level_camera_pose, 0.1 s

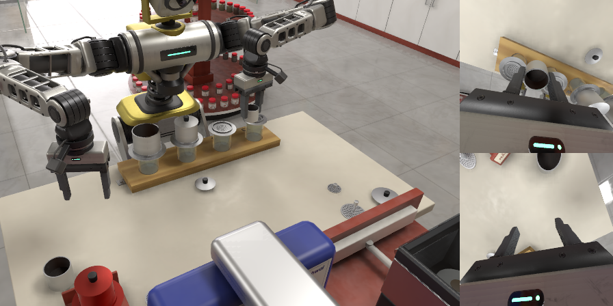R -286 593 664, 1 100 -2, -100 0 -10, 73. L 87 582 1033, 0 100 0, -75 0 -66, 44. Base. Camera 737, 2 58 81, 100 -4 0
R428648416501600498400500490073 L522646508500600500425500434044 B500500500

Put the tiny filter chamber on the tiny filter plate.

R424654404501600498400500494073 L525647516500600500428500431034
